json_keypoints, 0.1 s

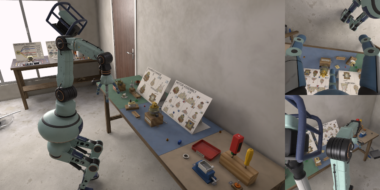R 287 -193 313, 0 0 -100, 0 100 0, 142, tips 0 -82 147, 71 41 147, -71 41 147. Base. Camera 375 -1359 865, 11 89 -43, 99 -12 1
{"arm": {"points": [287.2, -192.8, 433.5, 287.2, -273.9, 313.5, 287.3, -111.8, 313.5], "thumb": [0.0, -81.8, 146.7], "index": [70.7, 40.8, 146.7], "middle": [-70.7, 40.7, 146.7]}, "base": [0.0, 0.0, 0.000]}

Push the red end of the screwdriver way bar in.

{"arm": {"points": [287.1, -192.4, 433.6, 287.2, -273.5, 313.6, 287.2, -111.4, 313.6]}, "base": [22.9, -29.3, 0.000]}
